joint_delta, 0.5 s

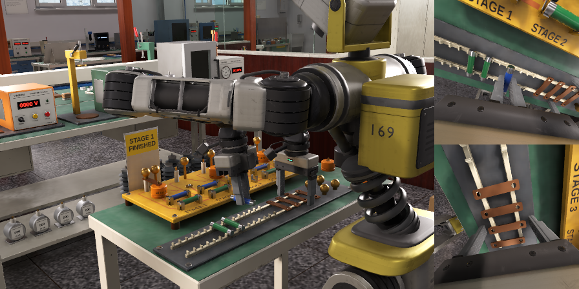R joints 74 35 -101 132 67 -84 9, 267 -90 16, 0 0 -100, 100 1 0, 90. L joints 95 35 -111 127 -87 71 -82, 279 97 59, -17 -3 -98, 16 -99 0, 12. Torso joints 390. Base. Camera -460 820 483, 73 -63 -27, -66 -75 -3

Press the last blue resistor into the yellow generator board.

R516515538525540472624500 L497453537405534489689488 B500500500
